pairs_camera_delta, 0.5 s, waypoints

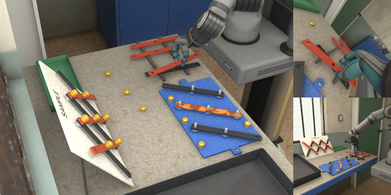R 110 -121 1302, -4 75 66, -50 -58 64, 13, tips 13 25 104, 21 50 105, 7 51 105. Base. Camera 830, 2 -75 -66

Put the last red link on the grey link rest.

position x=-34 y=-23 z=+75 rotation rx=+0.2 ry=+7.7 rz=+5.2 grip=-13 thumb thumb_x=+3 thumb_y=+25 thumb_z=-9 index index_x=-3 index_y=-13 index_z=-5 middle middle_x=-2 middle_y=-11 middle_z=-5 | base forward=+0 left=+0 turn_left=+0.0
